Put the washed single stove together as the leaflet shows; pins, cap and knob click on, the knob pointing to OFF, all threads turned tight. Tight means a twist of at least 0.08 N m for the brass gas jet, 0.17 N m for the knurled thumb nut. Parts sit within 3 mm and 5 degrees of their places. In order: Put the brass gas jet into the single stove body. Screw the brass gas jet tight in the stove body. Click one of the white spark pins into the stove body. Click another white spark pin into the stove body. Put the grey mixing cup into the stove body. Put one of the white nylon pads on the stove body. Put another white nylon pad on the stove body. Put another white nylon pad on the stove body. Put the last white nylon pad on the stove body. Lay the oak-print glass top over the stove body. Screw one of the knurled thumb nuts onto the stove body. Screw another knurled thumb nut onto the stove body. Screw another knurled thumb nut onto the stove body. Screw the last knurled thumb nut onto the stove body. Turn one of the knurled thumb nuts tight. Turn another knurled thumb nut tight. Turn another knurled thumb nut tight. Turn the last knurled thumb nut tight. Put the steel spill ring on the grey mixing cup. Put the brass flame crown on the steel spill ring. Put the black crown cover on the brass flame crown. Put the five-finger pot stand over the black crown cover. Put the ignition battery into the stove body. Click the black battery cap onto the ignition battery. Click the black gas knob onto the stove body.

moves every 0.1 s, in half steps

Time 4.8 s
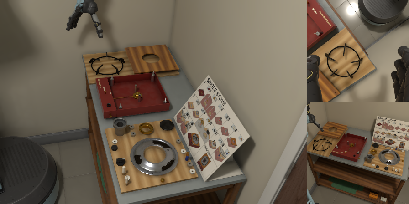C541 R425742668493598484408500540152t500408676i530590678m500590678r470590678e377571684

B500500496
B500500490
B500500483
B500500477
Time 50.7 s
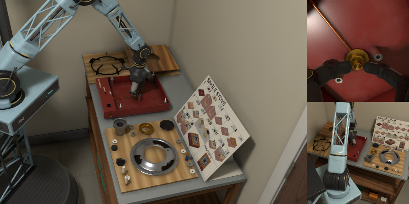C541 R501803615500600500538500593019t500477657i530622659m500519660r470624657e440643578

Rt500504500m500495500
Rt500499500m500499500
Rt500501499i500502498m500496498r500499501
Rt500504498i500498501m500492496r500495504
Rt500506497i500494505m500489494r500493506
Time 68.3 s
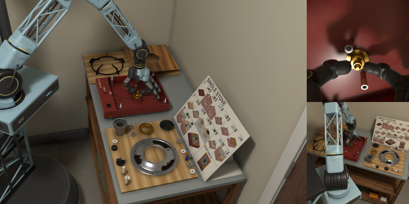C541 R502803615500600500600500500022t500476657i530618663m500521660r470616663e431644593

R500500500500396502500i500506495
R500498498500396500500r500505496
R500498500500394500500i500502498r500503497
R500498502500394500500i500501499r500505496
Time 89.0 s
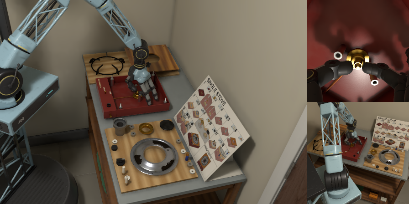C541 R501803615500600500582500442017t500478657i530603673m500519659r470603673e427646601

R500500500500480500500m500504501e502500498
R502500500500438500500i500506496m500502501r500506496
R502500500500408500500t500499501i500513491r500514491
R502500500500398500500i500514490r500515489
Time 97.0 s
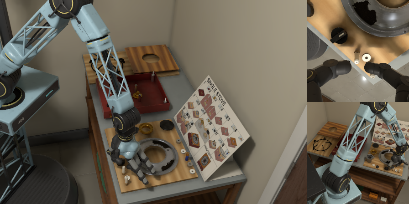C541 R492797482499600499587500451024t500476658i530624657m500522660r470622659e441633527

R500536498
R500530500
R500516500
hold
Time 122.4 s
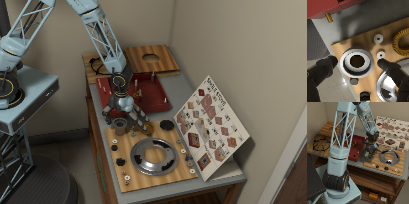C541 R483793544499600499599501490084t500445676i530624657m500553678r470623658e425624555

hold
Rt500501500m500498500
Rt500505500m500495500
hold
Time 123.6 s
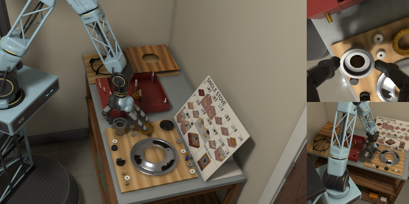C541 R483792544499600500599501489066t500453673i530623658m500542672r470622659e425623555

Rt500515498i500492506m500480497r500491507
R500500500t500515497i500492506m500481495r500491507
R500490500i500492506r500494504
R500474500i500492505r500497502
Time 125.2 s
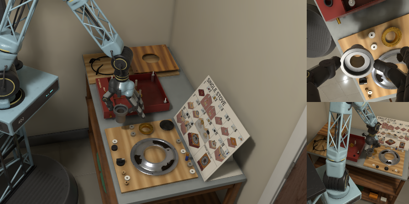C541 R483769546500600500599500490064t500454673i530594676m500541673r470608671e406613552

R527476593e494506541
R532498612
R530500615500502500500
R530498613
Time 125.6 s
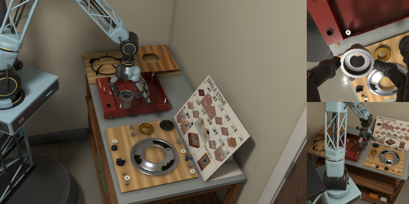C541 R489766569499600499599501489064t500454673i530594676m500541673r470608671e407616562

R532498612500502500500
R532500614500502500500
R530500613
R530498611502502498500e513528559
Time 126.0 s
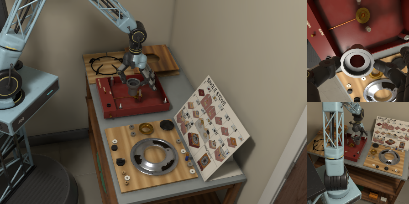C541 R496766594499600498599501487064t500454673i530594676m500541673r470608671e411621574

R529502609
R524526591
R518550564500502500500
R509560533
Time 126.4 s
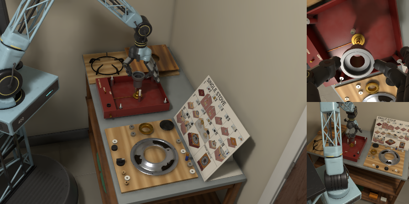C541 R501772613499600498599501486064t500454673i530594676m500541673r470608671e417630586

R502554512
R499530496
hold
hold
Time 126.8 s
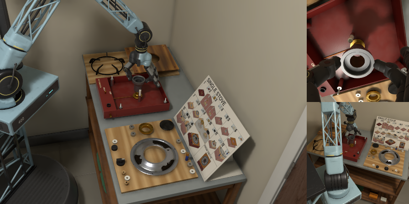C541 R502779615499600498599501486064t500454673i530594676m500541673r470608671e420633589

R500498500
R500502500
R500514498
R500526498500500498500
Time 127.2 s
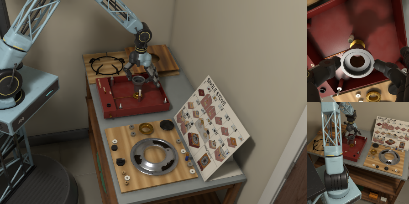C541 R502780615499600498599500486064t500454673i530594676m500541673r470608671e421634589

R500534500
R498534500
R500528498
R500522498
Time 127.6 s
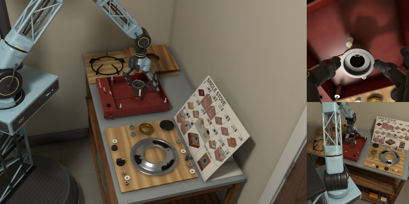C541 R502788615500600498599500486064t500454673i530594676m500541673r470608671e423637591

R500512500
hold
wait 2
R500500498t500507499m500490499
Rt500499500m500499500
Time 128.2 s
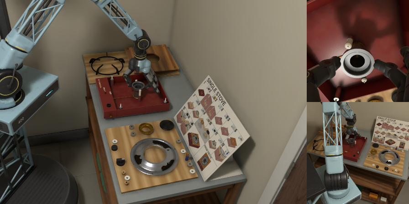C541 R502790615500600498599500486065t500454673i530594676m500542673r470608671e424638591

Rt500499501m500500501
Rt500499502m500500502
Rm500501503
R500500500t500499501m500501503
Rt500497501m500503503
hold
Ri500507497m500503501r500504497
Ri500517491m500502500r500509494
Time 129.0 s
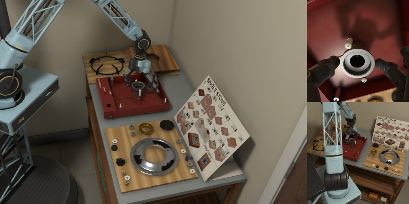C541 R502790615500600498599500486074t500450676i530596676m500547678r470608670e424638591

Rt500499500i500523486m500502500r500509493
Ri500519487m500502500r500510492
R500486498t500499500i500513490r500509492
R499462496i500508493r500507494
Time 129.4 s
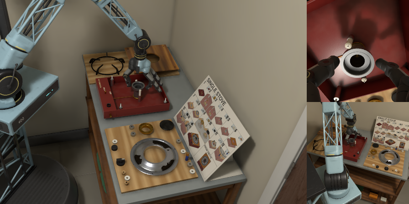C541 R502789615500600498599500486076t500449676i530619662m500549678r470620661e424637591

R494458473500514500500t500504498i500506495m500496498r500505496
R483480432500538500500t500507492m500493492
R479502402502554500500t500510487m500490487r500501499e486480478
R479510392502560500500t500511484m500490485
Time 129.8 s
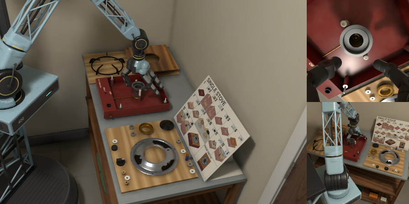C541 R499784602500600499593499462061t500456669i530625656m500540670r470625657e420632586

R479510390500560502500t500511489m500490490
R483512389498560502500t500508493m500490495
R485512391500560500500m500497498
R485512391500560500500t500503499m500497499
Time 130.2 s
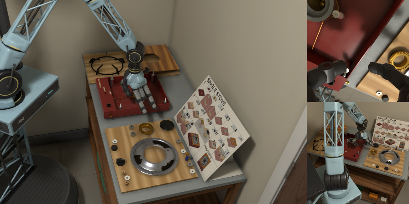C541 R495786578499600500566500425038t500468657i530625657m500529660r470621660e420629580

R487512391498560500500t500503501m500498500
R489514390498560500500t500494507i500499501m500495499r500503497
R489514390500560500500t500502501m500499500e522506482
R493512390500560500500t500503499m500497499e525510482
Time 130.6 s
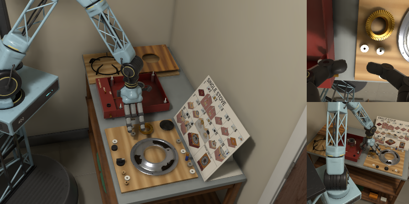C541 R493789554499600500525501403037t500467660i530625657m500527660r470620661e424629575

R495512389498560500500t500504498m500501501r500505496
R495512391498560500500
R497514389500560498500i500500499
R499514389500560498500
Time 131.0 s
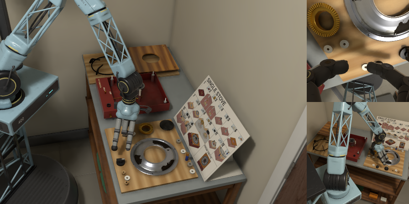C541 R492792530500600501478501402033t500470658i530624658m500527660r470624657e432632568

R501512389498560500500i500501499
R503512392498560500500
R505512392498562500500e549534476
R505512388500562500500e551540474
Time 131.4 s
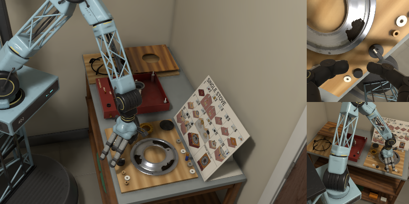C541 R492795506500600500436500423033t500471658i530625656m500527661r470625657e442638561

R508512394500558498500e550540468
R508512397498556498500e547540466
R508510408498550500500
R508510422498544500500
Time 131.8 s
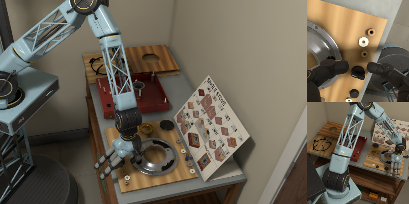C541 R494797483500600500410500457033t500471658i530625657m500527661r470625657e453647554

R505508444498530500500
R502502475500514498500
hold
hold
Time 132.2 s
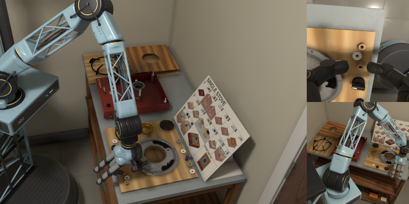C541 R495798476500600500405501470033t500471658i530625657m500527661r470625657e456650551

hold
R500524500
R500544500498498502500
R502550502
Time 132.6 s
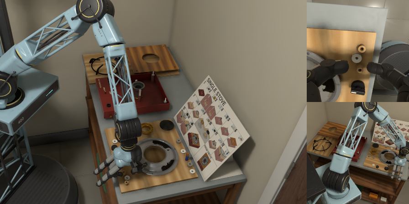C541 R495803476500600500405500470033t500471658i530625657m500527661r470625657e458653550

R500540502
R500522498
R500508500
hold
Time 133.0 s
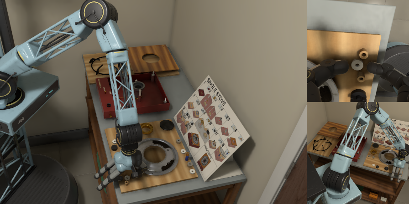C541 R495809476499600499405499469033t500471658i530625657m500527661r470625657e461656549

Rt500502500m500498500
Rt500505500m500494500
hold
Rt500504500m500494500
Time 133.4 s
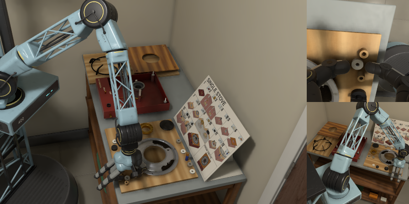C541 R495809476500600499405499469026t500474658i530625657m500523661r470625657e461656549

Rt500503500m500494500
Rt500503500m500494500
Rt500503499m500494499
Rt500504499m500494499
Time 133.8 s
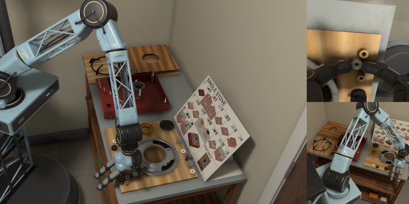C541 R495809476500600499405499469017t500477659i530625657m500517660r470625657e461656549

Rt500500499m500498499r500499501
Rt500501498i500495504m500497498r500496503
Ri500493506r500494505
R500498500t500503499i500493506m500496499r500493506
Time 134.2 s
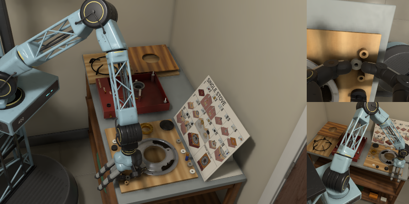C541 R495809476499600499405499469016t500476658i530621660m500516660r470621660e461656549

R500496500i500492506m500496499r500492506
R500486500
R500476500i500495503m500496498r500495503
R500470500i500496502r500496502
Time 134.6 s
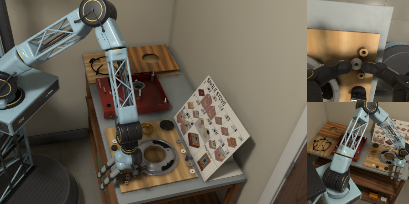C541 R495806476500600499405499469016t500477658i530613666m500516661r470613666e459654550

R500472500e489488510
R500482498e494494511
hold
hold
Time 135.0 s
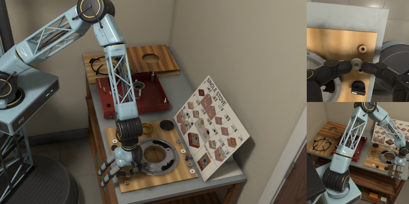C541 R495802476500600499405499469016t500477658i530610667m500516661r470610667e458652551

hold
R493488517500498500500
R486478537502496500500
R477476560500492500500
